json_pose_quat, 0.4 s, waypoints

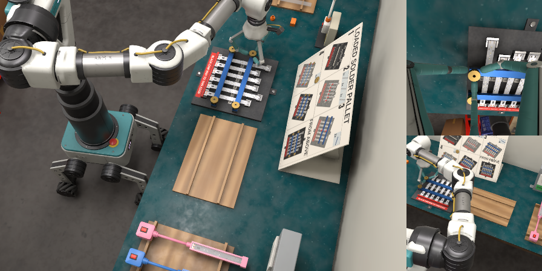R 658 166 11, 0 0 -100, -58 -82 0, 31, tips 0 -22 168, 19 11 168, -18 11 167. Base. Camera 674 -793 1253, -10 45 -89, 99 15 -4
{"arm": {"position": [0.658, 0.166, 0.011], "rotation": [0.001, 0.953, -0.302, 0.001], "gripper": 0.031, "thumb": [0.000, -0.022, 0.168], "index": [0.019, 0.011, 0.168], "middle": [-0.018, 0.011, 0.167]}, "base": [0.000, 0.000, 0.000]}

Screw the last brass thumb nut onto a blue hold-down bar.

{"arm": {"position": [0.657, 0.166, 0.011], "rotation": [0.000, 0.944, -0.329, 0.000], "gripper": 0.022, "thumb": [0.000, -0.017, 0.168], "index": [0.015, 0.008, 0.168], "middle": [-0.014, 0.008, 0.168]}}
